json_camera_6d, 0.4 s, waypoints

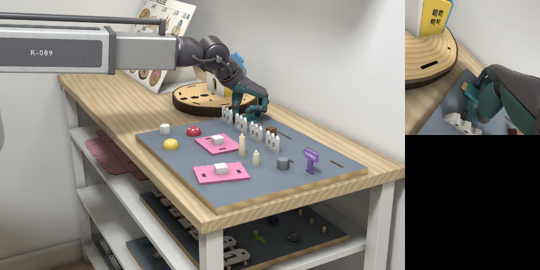R 125 -40 1466, 5 93 35, 88 -21 43, 19, tips 16 21 105, 17 74 105, 6 37 87, -9 31 79, -18 33 70. Base. Camera 505, -3 -93 -36
{"arm": {"position": [0.125, -0.040, 1.466], "rotation": [-0.479, -0.289, 0.829, 0.876, -0.209, 0.434], "gripper": 0.019, "thumb": [0.016, 0.021, 0.105], "index": [0.017, 0.074, 0.105], "middle": [0.006, 0.037, 0.087], "ring": [-0.009, 0.031, 0.079], "little": [-0.018, 0.033, 0.070]}, "base": [0.000, 0.000, 0.000]}

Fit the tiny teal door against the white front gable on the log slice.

{"arm": {"position": [0.125, -0.040, 1.466], "rotation": [-0.480, -0.289, 0.828, 0.876, -0.209, 0.434], "gripper": 0.012, "thumb": [0.017, 0.026, 0.104], "index": [0.017, 0.069, 0.105], "middle": [0.006, 0.037, 0.087], "ring": [-0.009, 0.031, 0.078], "little": [-0.018, 0.032, 0.070]}, "base": [0.000, 0.000, 0.000]}
